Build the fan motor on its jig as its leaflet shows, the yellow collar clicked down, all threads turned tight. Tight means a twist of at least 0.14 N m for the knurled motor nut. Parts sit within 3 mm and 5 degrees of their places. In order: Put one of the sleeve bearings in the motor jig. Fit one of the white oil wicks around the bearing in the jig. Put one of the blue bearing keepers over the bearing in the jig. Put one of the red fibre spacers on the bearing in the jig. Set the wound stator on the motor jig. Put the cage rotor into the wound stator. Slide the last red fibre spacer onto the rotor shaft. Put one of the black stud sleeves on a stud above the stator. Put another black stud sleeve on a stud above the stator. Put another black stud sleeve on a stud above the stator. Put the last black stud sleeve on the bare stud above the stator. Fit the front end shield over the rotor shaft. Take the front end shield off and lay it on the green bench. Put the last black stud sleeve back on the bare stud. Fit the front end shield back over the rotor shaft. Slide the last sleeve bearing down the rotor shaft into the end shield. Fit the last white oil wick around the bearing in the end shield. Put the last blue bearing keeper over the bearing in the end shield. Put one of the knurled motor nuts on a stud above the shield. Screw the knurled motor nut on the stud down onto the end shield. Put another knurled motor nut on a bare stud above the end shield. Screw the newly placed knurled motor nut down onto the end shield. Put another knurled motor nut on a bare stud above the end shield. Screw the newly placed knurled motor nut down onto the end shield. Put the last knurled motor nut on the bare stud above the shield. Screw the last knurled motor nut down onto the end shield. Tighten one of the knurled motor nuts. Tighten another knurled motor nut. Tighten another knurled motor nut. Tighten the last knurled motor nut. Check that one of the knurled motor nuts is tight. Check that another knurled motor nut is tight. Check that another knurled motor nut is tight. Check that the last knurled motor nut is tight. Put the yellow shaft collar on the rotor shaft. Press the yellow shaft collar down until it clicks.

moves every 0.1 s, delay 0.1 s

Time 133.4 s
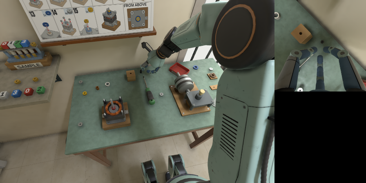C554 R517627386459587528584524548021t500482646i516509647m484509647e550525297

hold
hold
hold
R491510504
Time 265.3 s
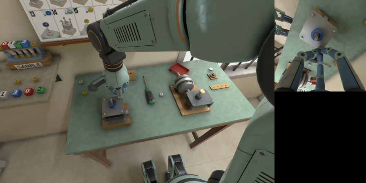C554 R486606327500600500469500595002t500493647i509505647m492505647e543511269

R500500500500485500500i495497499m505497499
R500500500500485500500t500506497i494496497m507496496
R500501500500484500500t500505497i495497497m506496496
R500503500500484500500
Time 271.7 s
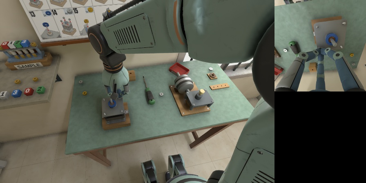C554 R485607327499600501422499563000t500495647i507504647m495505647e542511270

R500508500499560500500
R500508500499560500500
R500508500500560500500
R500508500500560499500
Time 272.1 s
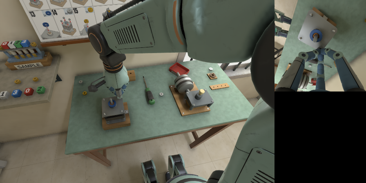C554 R485607327499600500498500600000t500495647i507504647m495505647e542511270

R500508500500561499500
R500508500500561500500
R501508500500560500500
R501508500500561500500
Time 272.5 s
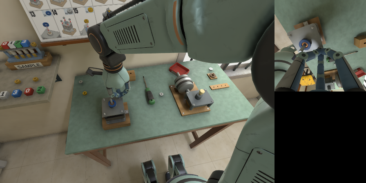C554 R485607327499600500576500565000t500495647i507504647m495505647e542511270

R500508500500561499500
R500507500500560499500
R500506500500560500500
R501503500500552500500
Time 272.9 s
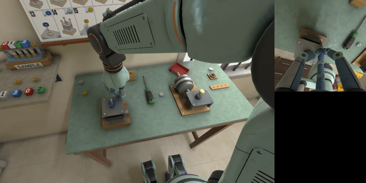C554 R485607327499600501598501482000t500495647i507504647m495505647e542511270

R501501500499512499500
R500499500499468499500
R500498500500446500500
R500499500500441501500
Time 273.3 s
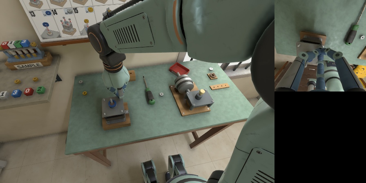C554 R486606327500600500600500507000t500495647i507504647m494504647e542511269

R500500500500440500500
R500500500500441500500
R500500500499441500500
R500500500499441500500
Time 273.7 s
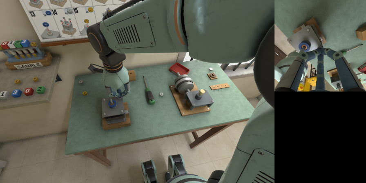C554 R486606327500600500558500582000t500495647i507504647m494504647e542511269

R500500500500442500500
R500500500500441501500t500508496i491494495m509494494
R500500500499441500500t500504498i495497497m505496497
R500500500499441500500
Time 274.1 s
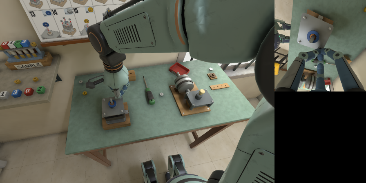C554 R486606327500600500474500597000t500494647i507504647m494505647e542511269

R500500500500441500500i495497497m505496497
R500500500500441500500m505497497
R500500500500440500500
R500501500499441500500i495497497
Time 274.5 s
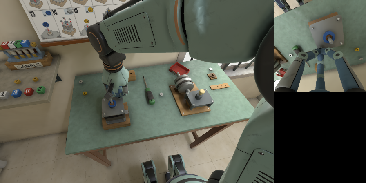C554 R486606327500600500409500542000t500494647i507504647m494505647e542511269

R500500500499441500500
R500500500500442500500t500504497
R500500500500441500500
R500500500500441500500
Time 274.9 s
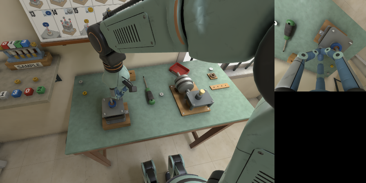C554 R486606327500600500410500456000t500494647i507504647m494505647e542511269

R500500500500441500500
R500500500499441500500
R500500500499440500500i495498497
R500500500500445501500
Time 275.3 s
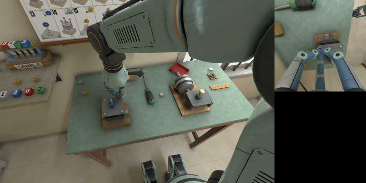C554 R486606327500600500477500403000t500493647i507504647m494505647e542511269

R500500500500466501500
R500500500500487500500t500504498
hold
hold
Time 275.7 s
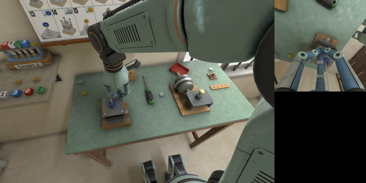C554 R486606327500600500507500400000t500494647i507504647m494505647e542511269

R500502500500476500500
R500504500500459500500
R500506500500491500500m504498497
R501507500500534500500
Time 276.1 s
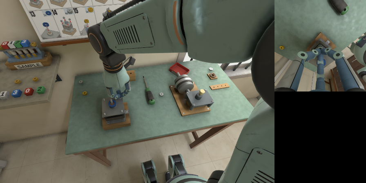C554 R486607327500600500534500406000t500494647i507504647m494505647e542511270

R501508499500555500500t500507496i491495495m508495495
R501507499500559499500t500510495i488493493m512493493
R500507499499561499500
R500507500499562500500
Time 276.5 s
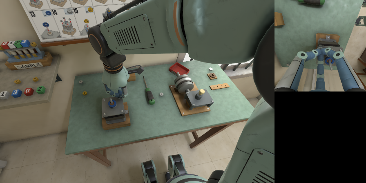C554 R486607327500600501453500412000t500494646i507504646m495505646e542511270

R501507500500561500500m512492493
R500507499500561499500
R500507499499561499500t500510495i488492493m512491493
R500507499499561500500
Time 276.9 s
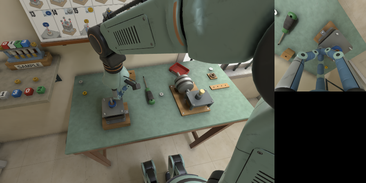C554 R486607327500600501402500480000t500495646i507504646m495505646e542511270

R500507499500560500500
R500507499500560500500
R500507500499561500500
R500507500499561500500
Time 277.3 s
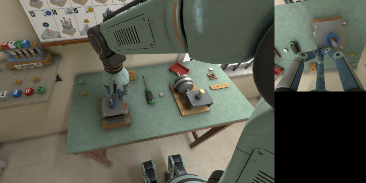C554 R485607327499600501422499563000t500494646i507504646m495505646e542511270

R500507500499560500500
R500507499500561499500
R500507499500561499500
R500507500500560500500
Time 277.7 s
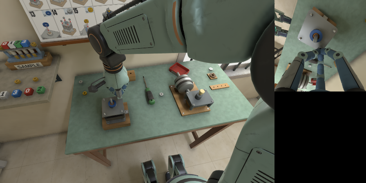C554 R486607327500600501499499600000t500495646i507504646m495505646e542511270

R500507500500561500500t500510495
R500507500500560500500
R500507500500561500500
R500507500500561500500
